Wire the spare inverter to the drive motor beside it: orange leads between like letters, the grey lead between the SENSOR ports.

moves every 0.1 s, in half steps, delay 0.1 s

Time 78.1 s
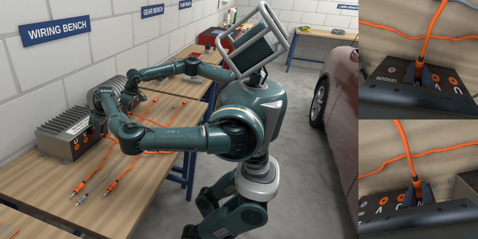C530 R439658527477597508467500406017e520597552 L418658475477597508466499406017e469611407

R478500510 L481500507
hold
hold
R493500505 L492500503
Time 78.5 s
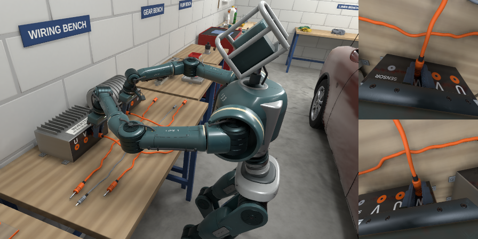C530 R437658528477597508467500406017e519598551 L417658475477597508466499406017e469611409

R504500501 L504500499
R506500500 L506500498
R506500500
hold
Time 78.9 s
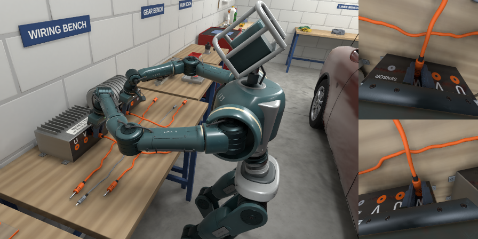C530 R437658528475597509467500406017e520597553 L417658475476597509465500406017e468612406

hold
hold
R502498499500500500500
hold
hold
hold
R502498499
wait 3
R502498499500500500517 L506498498499500498517
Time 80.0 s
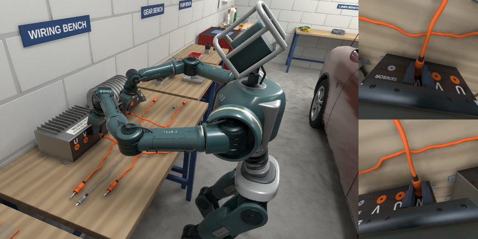C530 R437658528475596508467500406017e520597553 L417658475475597509466500406017e469612406

hold
hold
hold
R500498500 L500498500500498500500
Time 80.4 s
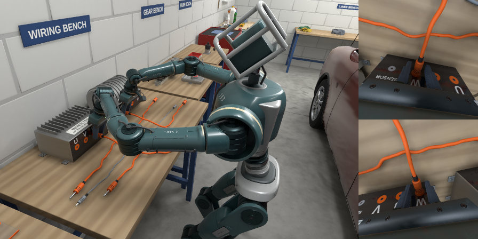C530 R437658528475596508467500406034e520597553 L417658475476597509465500406034e469612406

R506488500500502500500 L504488499
R515474499500506500500 L509474495500494500500
R528460507500514500500 L516460486500486500500
R540456517499524498500 L521454475500478500500
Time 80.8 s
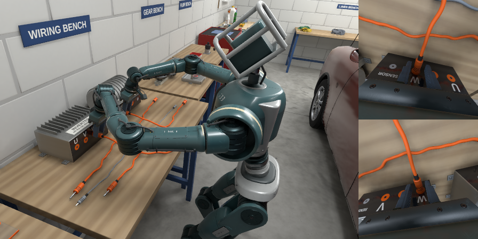C530 R439654528475596509464500407034e521595554 L419654474476597508469500405034e469611405

R550464533499530498500 L523464464500470500500
R555480542500534500500 L525480457500464500500
R556492550500538500500 L522490454500462500500
R557494552499538498500 L521494452500464500500
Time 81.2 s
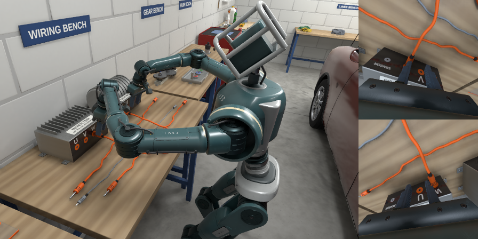C530 R450648535478596515444500417034e527590562 L424648466474597502491500400034e469608399

R559498551499536498500 L521498452500464500500
R558500549500536500500 L521502452500464500500e506496464
R557502552500536500500 L522502454500464500500
R557502552499538498500 L522502454499464498500
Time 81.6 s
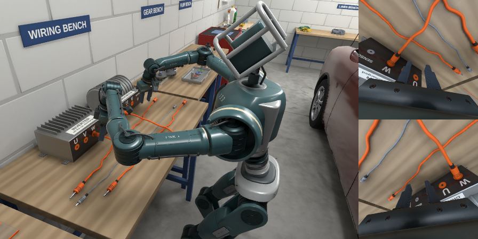C530 R461647545482596520425500433034e537588571 L427647457474597496515500401034e470608391

R557502552499538498500e543494531 L520502455499464498500
R557502552499536498500e544492529 L519502453500464500500
R559502553499536498500 L521502452500464500500
R559504551500536500500 L523504451500464500500
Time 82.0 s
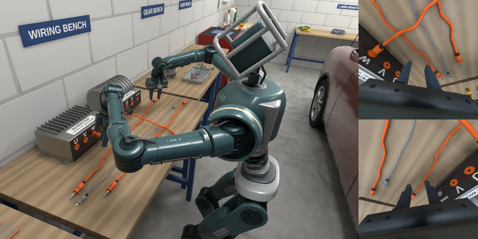C530 R475648557490597524409500459034e547587578 L432648446477597489544500410034e471608384

R559504553500538500500 L523504451500464500500e512496468
R559506553499538498500 L523504451500464500500e512486468
R561506552499536498500 L523506451500464500500e514486463
R564508554500536500500 L522508450500464500500e516502467
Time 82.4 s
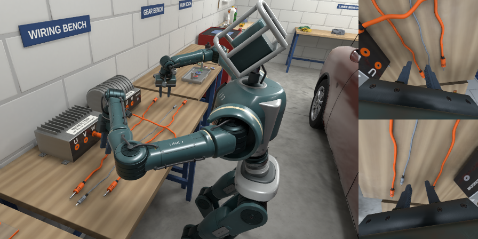C530 R488649569496597525401500486034e558588584 L437649435481597483566500425034e474608376

R563508558500536500500 L524508449499464498500e519508464
R566512559502536499500 L525514446500464500500e521504463
R574522563501536497500 L527522444500466500500
R574524565499534498500 L528524441500468500500
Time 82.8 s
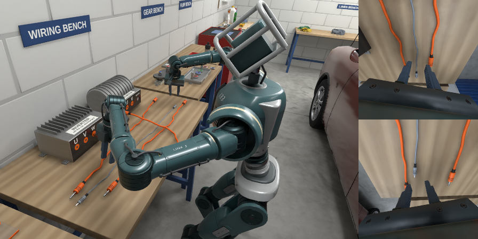C530 R502651581503597526401500513034e571591588 L442651424486597479584501446034e478608368

R571528562500528500500 L527528444499472498500
R559526553500522500500 L523528451499478498500
R541520536500516500500 L516520467500484500500
R525512521 L508512480500490500500
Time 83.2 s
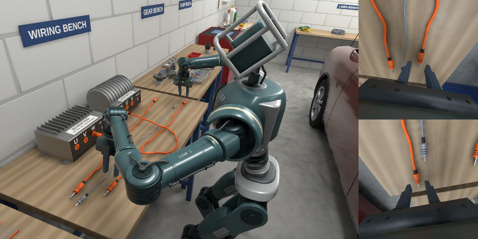C530 R516656593508597524405500533034e585596590 L447657413491597477593500463034e484610359

R510504511502504499500 L504506492
R505502507 L502504495
hold
hold
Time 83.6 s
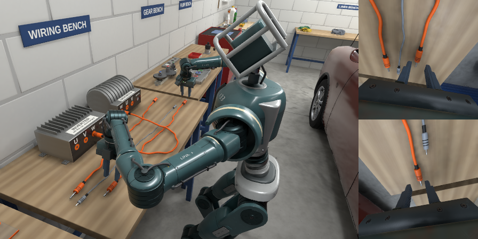C530 R519657595509597524406500535034e588597590 L448658411491597476594500465034e486610357

R500502500
R498510501 L498510501
R496522501 L498522501498500501500
R494534502 L498534501
R496542501499502498500 L498542501
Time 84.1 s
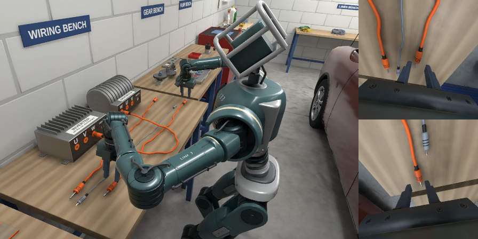C530 R518660595509597524406500535034e588598590 L448660411491597476594500465034e486611357

R498540501 L499540498
R498536501500500500500 L499536498
R500526500 L500526500
R500516500 L501516502
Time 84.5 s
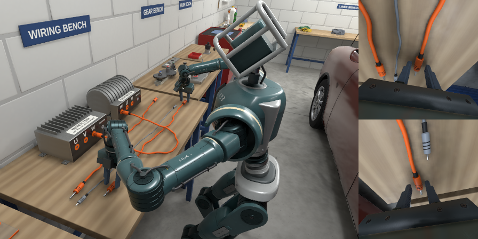C530 R518668596510597524407501536034e585599590 L448669410491597475594500465034e486614357

R500508500 L500508500
hold
hold
R500500500500500500466 L500498500500500500466
